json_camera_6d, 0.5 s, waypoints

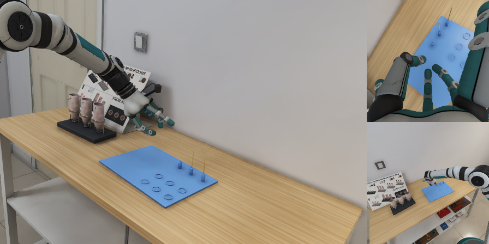R -98 23 1104, 55 77 33, -75 62 -21, 22, tips 0 -19 146, 113 -37 129, 11 15 146, -11 15 147, -113 -36 129. Base. Camera 1372, 11 -94 -34
{"arm": {"position": [-0.098, 0.023, 1.104], "rotation": [0.362, 0.135, -0.922, -0.754, 0.624, -0.205], "gripper": 0.022, "thumb": [0.000, -0.019, 0.146], "index": [0.113, -0.037, 0.129], "middle": [0.011, 0.015, 0.146], "ring": [-0.011, 0.015, 0.147], "little": [-0.113, -0.036, 0.129]}, "base": [0.000, 0.000, 0.000]}

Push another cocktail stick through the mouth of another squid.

{"arm": {"position": [0.033, 0.076, 1.071], "rotation": [0.318, 0.343, -0.884, -0.937, 0.258, -0.237], "gripper": 0.022, "thumb": [0.000, -0.019, 0.146], "index": [0.112, -0.037, 0.130], "middle": [0.011, 0.015, 0.146], "ring": [-0.011, 0.016, 0.147], "little": [-0.112, -0.037, 0.129]}, "base": [0.000, 0.000, 0.000]}
